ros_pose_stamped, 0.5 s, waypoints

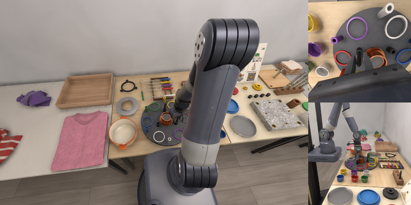R 356 -40 85, 0 0 -100, -26 97 0, 24. Base. Head -7 54. Camera 14 144 764, 58 -7 -81, -12 -99 0
pose: {position: {x: 0.3557, y: -0.0404, z: 0.0855}, orientation: {x: 0.130, y: -0.991, z: 0.001, w: 0.002}}
gripper: {position: 0.0238}
base: {forward: 0.0000, left: 0.0000, turn_left: 0.000}
head: {pan: -0.120, tilt: 0.950}

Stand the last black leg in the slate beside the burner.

pose: {position: {x: 0.3880, y: -0.0638, z: 0.1595}, orientation: {x: 0.131, y: -0.991, z: 0.000, w: -0.004}}
